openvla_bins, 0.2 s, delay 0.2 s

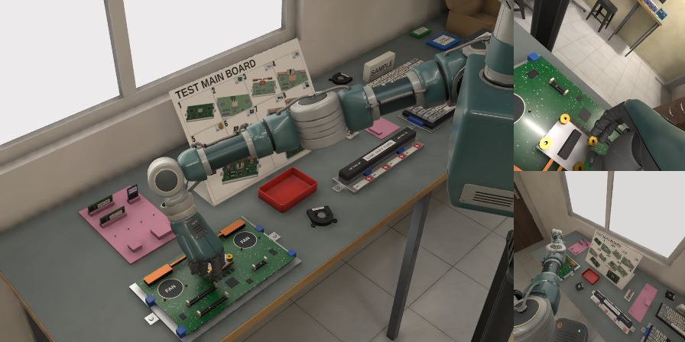R -109 202 1258, -9 74 67, 72 51 -47, 18, tips 15 31 124, 24 64 126, 7 63 125, -10 40 66, -21 39 59. Base. Camera 1802, 0 -78 -63

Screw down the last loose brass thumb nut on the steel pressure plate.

128 128 129 128 128 128 44 128 128 128 128 128 128 128 128 128 128 128 128 128 128 128 128 128 128
